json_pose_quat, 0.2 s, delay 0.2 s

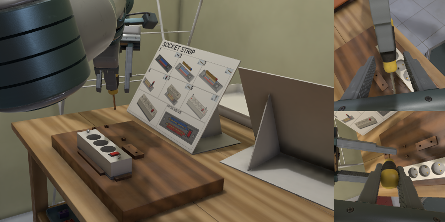R 551 -130 246, 27 64 -72, -28 -66 -69, 29. L 563 -103 218, -26 -61 -75, -92 39 0, 56. Base. Camera 276 -952 463, 44 84 -32, 89 -45 5
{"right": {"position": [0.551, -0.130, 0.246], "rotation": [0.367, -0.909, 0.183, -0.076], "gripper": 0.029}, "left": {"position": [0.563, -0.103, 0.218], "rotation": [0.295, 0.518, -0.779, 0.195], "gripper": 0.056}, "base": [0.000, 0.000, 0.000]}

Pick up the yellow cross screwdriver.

{"right": {"position": [0.549, -0.149, 0.253], "rotation": [0.281, -0.949, 0.122, -0.076], "gripper": 0.019}, "left": {"position": [0.581, -0.061, 0.255]}}
